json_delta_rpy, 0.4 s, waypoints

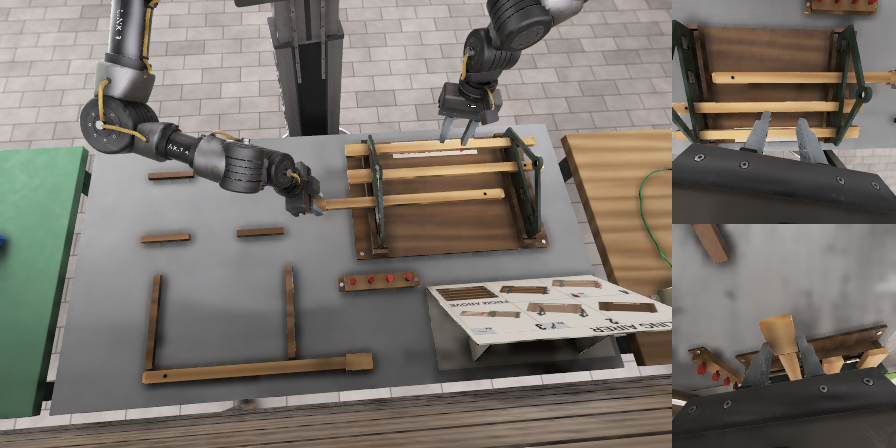R 453 -88 73, 6 42 -91, -99 16 0, 35. L 432 226 224, 19 -8 -98, -37 -93 0, 36. Base. Camera 828 -149 920, -35 10 -93, 23 97 2

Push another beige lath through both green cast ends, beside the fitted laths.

{"right": {"position": {"x": 11.6, "y": 71.1, "z": 0.6}, "rotation": {"roll": 0.2, "pitch": -0.1, "yaw": 0.0}, "grip": 0.23}, "left": {"position": {"x": -0.1, "y": -0.2, "z": 0.0}}}
